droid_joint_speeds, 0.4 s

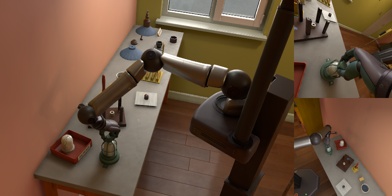R joints -16 89 56 62 105 -97 -4, 477 281 135, 0 0 -100, -19 -98 0, 23, tips 15 26 124, 23 64 125, 6 66 125, -10 43 56, -22 42 51. Torso joints 917. Base. Camera -238 965 1134, 48 -64 -61, -76 -64 7

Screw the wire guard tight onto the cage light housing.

[0.11, 0.15, 0.18, -0.40, 0.54, -0.06, 0.94, 0.91, 0.000, 0.000, 0.000, 0.000, 0.000, 0.000, 0.000, 0.000, 0.000, 0.000, 0.000, 0.000, 0.000, 0.000, 0.000, 0.000, 0.000, 0.000, 0.000]
